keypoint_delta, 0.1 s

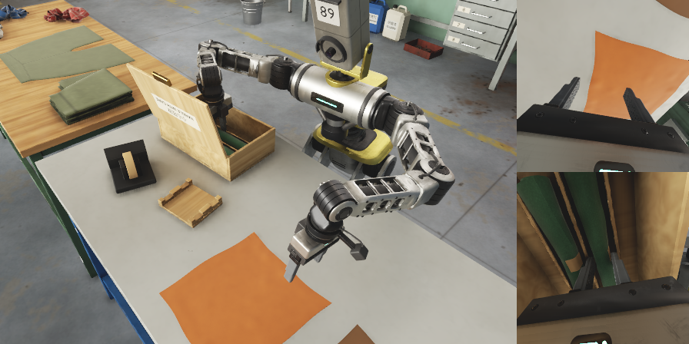R -136 739 1072, 5 100 6, 67 -8 74, 30. L 99 694 486, -19 98 1, -75 -13 -65, 80. Base. Camera 780, 0 66 76, 100 0 0

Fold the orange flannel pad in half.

R500500500497500497503500503 L500500500 B500500500
